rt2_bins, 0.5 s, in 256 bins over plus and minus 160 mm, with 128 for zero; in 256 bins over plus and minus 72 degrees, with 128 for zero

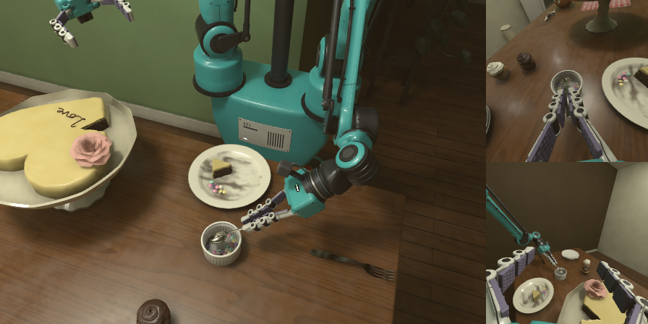R 381 -275 386, 54 84 -7, 83 -55 -11, 116. L 538 101 95, 36 -69 -63, -89 -46 0, 7. Camera 964 234 806, -62 -22 -76, -34 94 0

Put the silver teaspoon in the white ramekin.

0 128 128 128 128 128 128 0 129 125 115 124 126 128 242
